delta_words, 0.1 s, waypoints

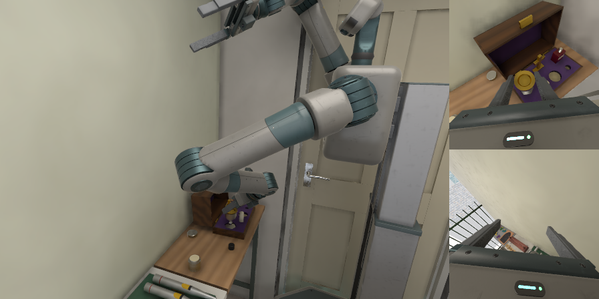R -69 -114 703, -77 42 -47, -25 48 84, 128. L 41 548 965, -47 70 54, 75 0 66, 57. Camera 661, 1 28 96, 100 -3 0

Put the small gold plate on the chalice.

R right 0 tipaway 0 L down 7 tipaway 0 close 10
